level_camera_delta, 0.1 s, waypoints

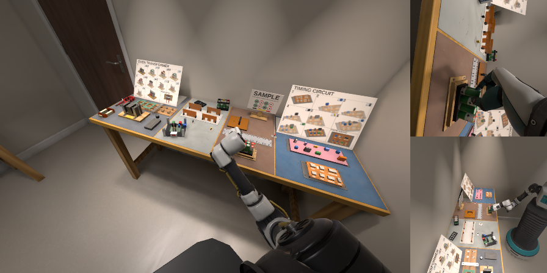R 197 495 506, 67 68 30, -41 0 91, 5, tips 16 32 125, 16 61 126, 7 45 63, -11 43 56, -22 42 51. Base. Head -30 38. Camera 567, 3 67 74, 100 -4 0

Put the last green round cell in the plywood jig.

R500507500501501499495t500502499i500498499m500500500r500500500l501498501 B501500500 E505499
